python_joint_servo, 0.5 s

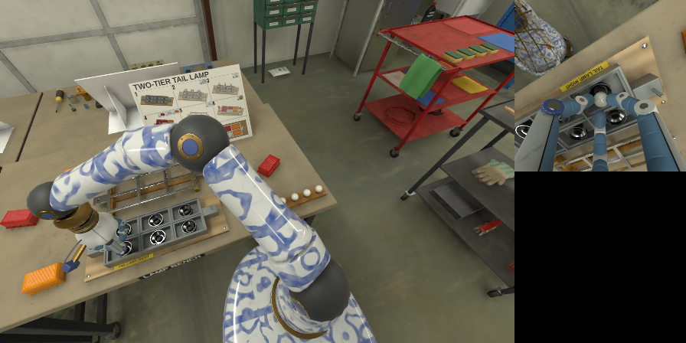R joints -28 51 53 85 -43 65 52, 326 461 922, 0 0 -100, 80 59 0, 21, tips 0 -19 146, 16 9 146, -16 9 146. Torso joints 529. Base. Camera 13 132 1546, 59 -16 -79, -26 -97 0
arm.servo_j([-0.487, 0.895, 0.918, 1.476, -0.750, 1.143, 0.904])
arm.gripper.move(0.021)
arm.move_thumb(0.000, -0.019, 0.146)
arm.move_index(0.016, 0.009, 0.146)
arm.move_middle(-0.016, 0.009, 0.146)
torso.move(0.529)
base.move(0.000, 0.000, 0.000)

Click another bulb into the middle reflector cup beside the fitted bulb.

arm.servo_j([-0.119, 0.668, 1.069, 1.849, -0.679, 1.042, 0.830])
arm.gripper.move(0.035)
arm.move_thumb(0.000, -0.026, 0.147)
arm.move_index(0.022, 0.012, 0.146)
arm.move_middle(-0.021, 0.012, 0.146)
torso.move(0.530)
